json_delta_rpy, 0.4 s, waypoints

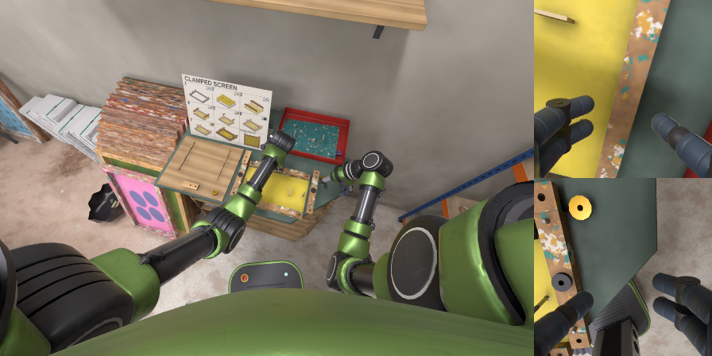R 433 -317 86, 0 0 -100, -36 -93 0, 51, tips 0 -34 145, 12 34 147, -12 34 147. L 584 -101 72, -6 3 -100, 98 -20 -6, 50, tips 0 34 145, 12 -33 146, -12 -33 146. Base. Head -5 62. Camera 98 -7 859, 47 -4 -88, -8 -100 0

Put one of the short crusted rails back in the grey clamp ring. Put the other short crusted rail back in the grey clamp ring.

{"right": {"position": {"x": 5.8, "y": 16.6, "z": -1.7}, "rotation": {"roll": 0.1, "pitch": 0.0, "yaw": 0.0}, "grip": 0.41, "thumb": {"thumb_x": 0.0, "thumb_y": -0.3, "thumb_z": 0.0}, "index": {"index_x": 0.0, "index_y": 0.0, "index_z": 0.1}, "middle": {"middle_x": 0.0, "middle_y": 0.4, "middle_z": 0.0}}, "left": {"position": {"x": 0.5, "y": 30.4, "z": 4.6}, "rotation": {"roll": 1.3, "pitch": -2.2, "yaw": 45.9}, "grip": 0.41, "thumb": {"thumb_x": 0.0, "thumb_y": 1.6, "thumb_z": 0.0}, "index": {"index_x": 0.0, "index_y": -0.5, "index_z": -0.1}, "middle": {"middle_x": 0.0, "middle_y": -0.5, "middle_z": -0.1}}, "base": {"forward": 0.0, "left": 0.1, "turn_left": 0.0}}
